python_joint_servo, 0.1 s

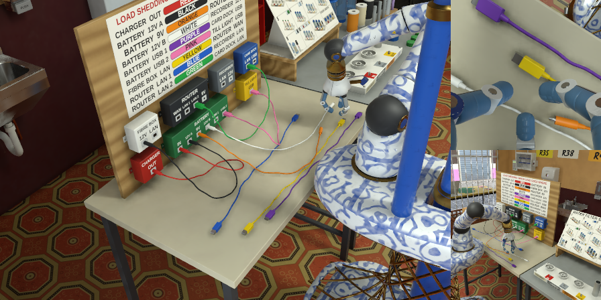R joints 105 54 85 135 102 -67 117, 309 -244 70, 1 -21 -98, -1 98 -21, 28, tips 0 -22 147, 19 11 146, -19 11 147. Torso joints 557. Base. Camera -273 1089 975, 52 -61 -60, -80 -60 -8
arm.servo_j([1.832, 0.940, 1.488, 2.364, 1.782, -1.171, 2.046])
arm.gripper.move(0.028)
arm.move_thumb(0.000, -0.022, 0.147)
arm.move_index(0.019, 0.011, 0.146)
arm.move_middle(-0.019, 0.011, 0.147)
torso.move(0.557)
base.move(0.000, 0.000, 0.000)

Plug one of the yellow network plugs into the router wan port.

arm.servo_j([1.830, 0.942, 1.476, 2.369, 1.768, -1.162, 2.055])
